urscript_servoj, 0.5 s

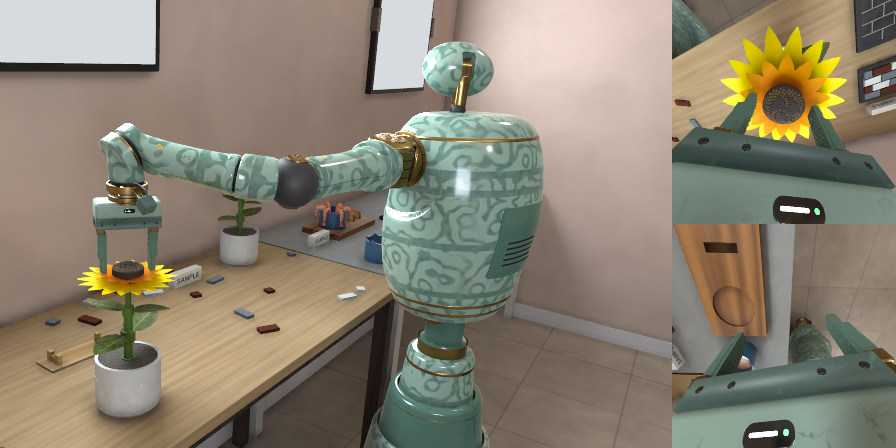R joints 64 0 67 90 68 141 108, 405 -536 986, 0 0 -100, -87 -49 0, 110. L joints 104 103 -89 62 125 -121 -21, 202 764 1085, 0 0 -100, 34 94 0, 72. Torso joints 385. Base. Camera -810 1314 1508, 65 -70 -28, -71 -70 9
servoj([1.1115, 0.0067, 1.1714, 1.5716, 1.1949, 2.4653, 1.8793]) # right
rq_move(0) # right
servoj([1.8160, 1.8027, -1.5568, 1.0830, 2.1797, -2.1076, -0.3579]) # left
rq_move(88) # left
set_torso([0.385])
set_base([0.000, 0.000, 0.0000])

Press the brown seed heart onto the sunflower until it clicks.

servoj([1.1108, 0.0072, 1.1715, 1.5710, 1.1958, 2.4652, 1.8797]) # right
servoj([1.7937, 1.7955, -1.4420, 1.0898, 2.2270, -2.2488, -0.2672]) # left
set_base([0.000, 0.000, 0.0001])
